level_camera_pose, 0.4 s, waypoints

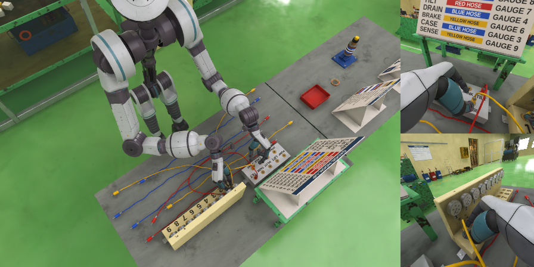R 151 1494 510, 55 77 -32, -45 -4 -89, 0, tips 21 49 153, 24 78 154, 8 54 90. L 299 1474 646, -24 80 -55, -94 -5 34, 14, tips 21 -34 153, 23 -82 154, 9 -54 93. Base. Camera 1580, 0 88 48, 100 0 0
R538874377555577468455496411000t500500500i500500500m500500500 L575868412476580445406495534014t500500500i500500500m500500500 B500500500

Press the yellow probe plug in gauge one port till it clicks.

Rt501512496i502488497m500500494 Lt500501500i500499500
